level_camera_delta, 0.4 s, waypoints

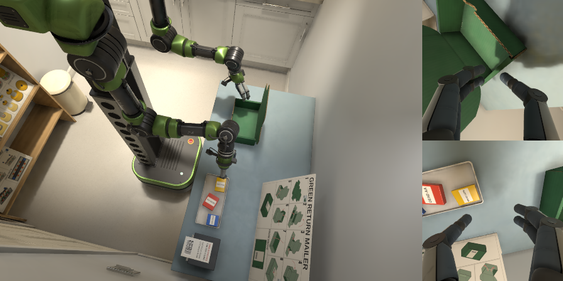R 82 1086 363, 16 99 5, 33 -10 94, 74, tips 0 -46 145, 12 45 147, -12 45 147. L 175 1112 746, 38 78 -50, -26 61 75, 26, tips 0 22 146, 12 -21 147, -12 -21 147. Base. Camera 2105, 1 91 41, 100 -1 0

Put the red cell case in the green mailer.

R431524376491521504501t500500500i500500500m500500500 L510500511470456519501t500500500i500500500m500500500 B500500500
